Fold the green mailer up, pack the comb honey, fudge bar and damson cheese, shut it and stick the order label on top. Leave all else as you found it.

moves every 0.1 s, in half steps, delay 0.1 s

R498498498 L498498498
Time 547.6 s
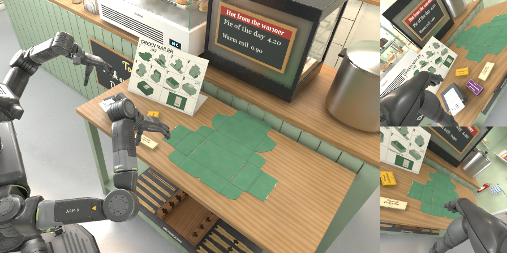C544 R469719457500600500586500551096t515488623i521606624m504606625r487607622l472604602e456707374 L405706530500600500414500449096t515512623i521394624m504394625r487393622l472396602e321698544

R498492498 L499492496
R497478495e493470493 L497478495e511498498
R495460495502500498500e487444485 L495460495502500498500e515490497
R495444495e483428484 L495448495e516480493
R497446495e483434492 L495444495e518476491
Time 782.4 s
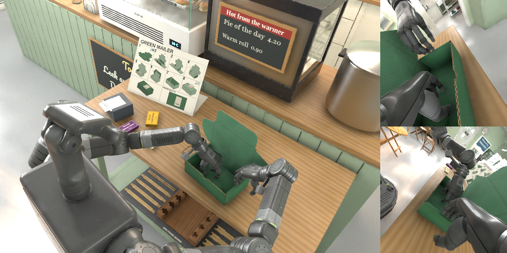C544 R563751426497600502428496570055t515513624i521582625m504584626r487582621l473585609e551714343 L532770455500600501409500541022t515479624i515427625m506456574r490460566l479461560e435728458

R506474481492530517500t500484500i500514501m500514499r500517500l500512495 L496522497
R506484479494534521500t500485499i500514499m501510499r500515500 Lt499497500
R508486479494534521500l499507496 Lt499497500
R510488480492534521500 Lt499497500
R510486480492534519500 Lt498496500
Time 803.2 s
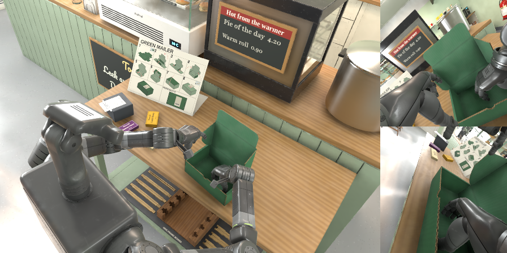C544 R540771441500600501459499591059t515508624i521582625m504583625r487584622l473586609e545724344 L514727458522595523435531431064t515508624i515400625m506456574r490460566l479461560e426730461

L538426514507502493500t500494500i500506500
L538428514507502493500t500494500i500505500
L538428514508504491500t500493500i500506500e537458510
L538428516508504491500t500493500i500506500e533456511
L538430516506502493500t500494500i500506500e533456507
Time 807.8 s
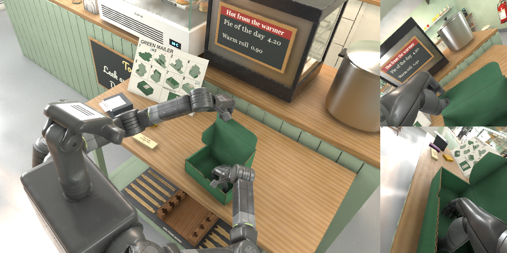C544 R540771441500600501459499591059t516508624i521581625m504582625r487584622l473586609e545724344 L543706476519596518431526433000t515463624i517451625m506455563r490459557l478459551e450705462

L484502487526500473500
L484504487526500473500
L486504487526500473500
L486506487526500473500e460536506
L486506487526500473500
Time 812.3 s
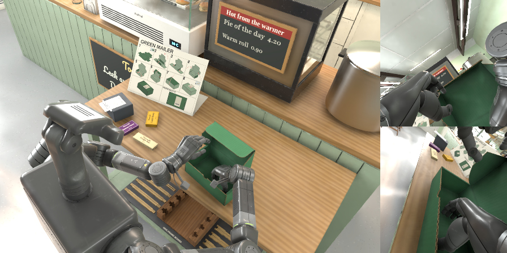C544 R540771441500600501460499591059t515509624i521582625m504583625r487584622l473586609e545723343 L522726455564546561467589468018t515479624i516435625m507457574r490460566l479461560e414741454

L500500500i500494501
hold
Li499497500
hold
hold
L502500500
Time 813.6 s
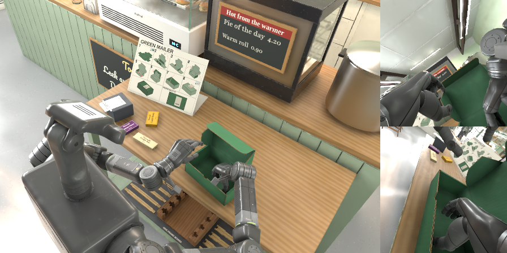C544 R541765441500600500459500591060t515509625i521584625m504584625r487584622l472587609e547721343 L514726450563547561466588467021t515479624i515428625m506457574r490460566l479461560e408743452

R493426494
R477434481
R461442463
R446450446
R440462443
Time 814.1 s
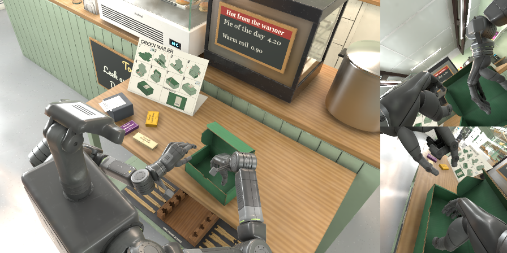C544 R536748437500600500459500591062t515508624i521585625m504585625r487585622l473588609e551715340 L509726447563547561466588467021t515479624i515428625m506457574r490460566l479461560e405744452

R457478461
hold
hold
hold
hold
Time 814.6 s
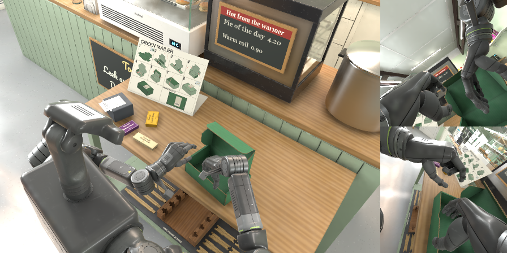C544 R528742429500600500460500591062t515508624i521585625m504585625r487585622l473588609e552715334 L509726446563547562466588467021t515479624i515428625m507457574r490460566l479461560e405744452

hold
L495498495
hold
L496498497
hold
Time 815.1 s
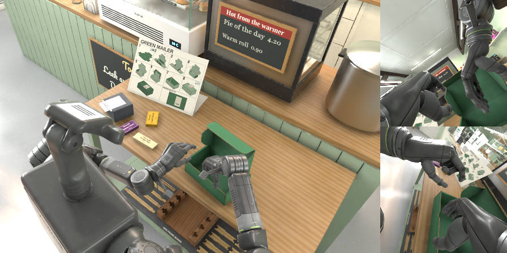C544 R528742429500600500459500591062t515508624i521585625m504585625r487585622l473588609e552715335 L509726446563547562466588467021t515479624i515428625m506457574r490460566l479461560e405744451

hold
Lt500501500i500498501m500500501
Lt500508501i501490502m499501510r500501505l500501501
Lt500520502i502483502m498488533r499499524l501503513
Lt500528500i504475499m497458547r496474550l499491537
Lt500524497i503481498m498445538r497442548l495459546
Li504486497m500457516r499442527l492434525
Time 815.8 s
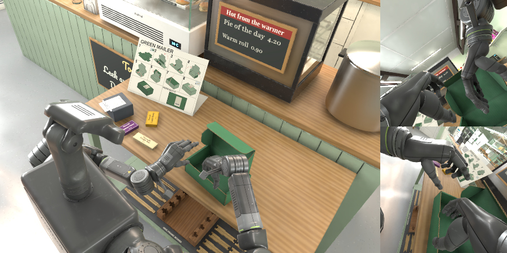C544 R528743429500600500459500591062t515508624i521585625m504585625r487585622l473588609e552715335 L509726446563547562466588467070t515503626i518404627m504432619r488448608l479459589e405744451

Lt500506498m501477501r501460504l492446503
Lm500488499r501483498l498474494
Lr500492499l500493497
Lm500496500l501498499
hold
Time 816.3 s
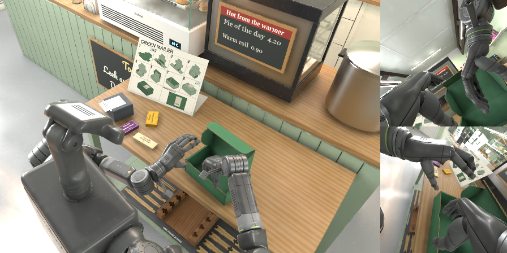C544 R528743429500600500459500591062t515508624i521585625m504585625r487585622l473588609e552715335 L509726446563547562466588467096t515512623i521395624m504394625r488393622l472396603e405744451

hold
hold
L478508536499506514500t500491502i500503501m500503500r500504500l501502501
L459518573500512529500t500490502i500509501m500509500r500509500l501506504
L446522595501514535500t500492502i500504501m500501500r500506500l500504502e399412577
L446522593499514535500t500483502i500506502m500503501r500505500l500504502e404400568
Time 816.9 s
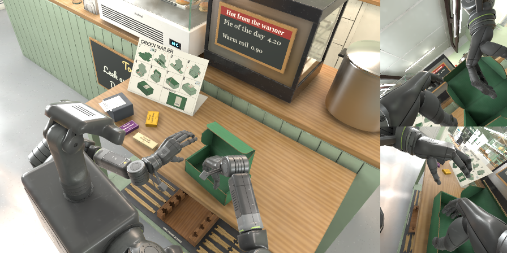C544 R528743429500600500459500591062t515508624i521585625m504585625r487585622l473588609e552715335 L504729455560555558454583469089t515504625i521402626m504400625r488399622l472399604e397739457

L448522594499514536500t500498500i500503500m500504500
L449522590499514536500t500502499i500503500m500504500r500503500l500501500
L449522590501514537500i500498498m500504499
L449522590501514535500i500494498
L449524592499514535500m500502500l499497499
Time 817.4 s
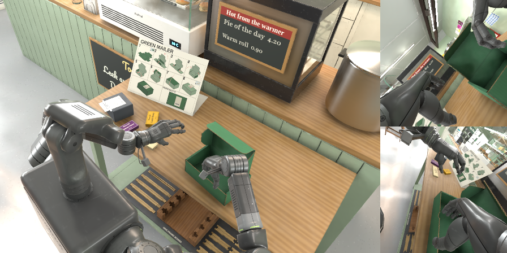C544 R528743429500600500459500591062t515508624i521585625m504585625r487585622l473588609e552715335 L490736479546572552427564477081t515501625i521406628m504404625r488403622l473407608e375714469

L449524592499514536500
L451524592499514536500t500493501i500495499m500503501
L451522590501514537500t500479501i500502501m500506500
L451522590499514535500t500502500i501496499m500499500
L451522588499514535500t500508499i500498499
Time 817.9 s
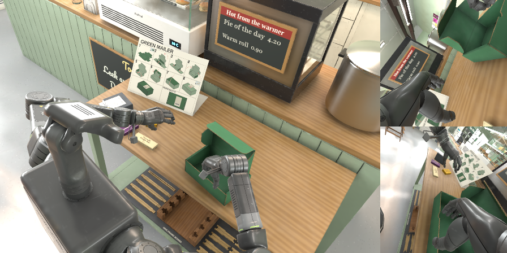C544 R528743429500600500459500591062t515508624i521585625m504585625r487585622l473588609e552715335 L476743502527584547408537487068t515489626i521405627m504409626r488403622l472403606e364696471

L451524590499514536500i500498498
L453524588501514537500i500501499
L453524588501514537500i500502499
L455524581499514533500t500490501i500503501m500503500e533488517
L472514549500510520500t500501500i500501500m500500499e522492511
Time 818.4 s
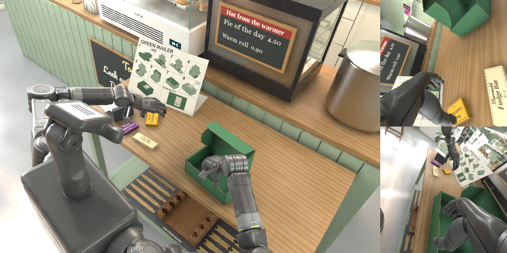C544 R528743429500600500459500591062t515508624i521585625m504585625r487585622l473588609e552715335 L462750526505590544400506498081t515501625i521404625m504405626r488403622l472403606e367689473

L488502518
R499498496 L498498498502502502500t500505499m500499500
hold
hold
R500498498 L502526513
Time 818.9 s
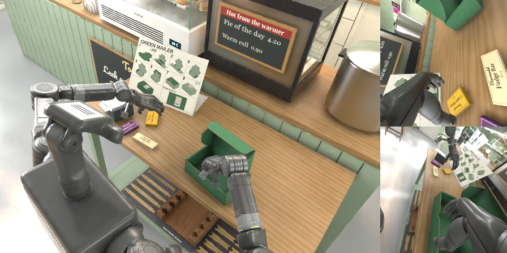C544 R528743429500600500459500591062t515508624i521585625m504585625r487585622l473588609e552715334 L460752531501590544400500502081t515501624i521405626m504405625r488403622l472403606e370688475

L501556527500502500500
L499574535
L499570535500502500500
L498556528
L500540520
